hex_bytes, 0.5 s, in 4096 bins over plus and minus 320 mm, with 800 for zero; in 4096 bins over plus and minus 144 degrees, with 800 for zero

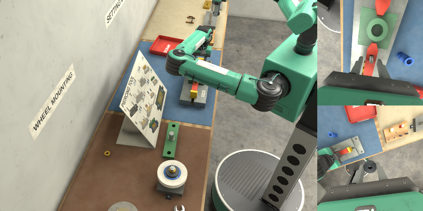R 334 858 1623, 0 100 0, 38 0 92, 36. L 239 1088 1436, 0 100 0, -98 0 21, 44. Base. Camera 2056, 0 71 71, 100 0 0

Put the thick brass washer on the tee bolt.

800800800800800800FEE87280166A8008008009A2800800800
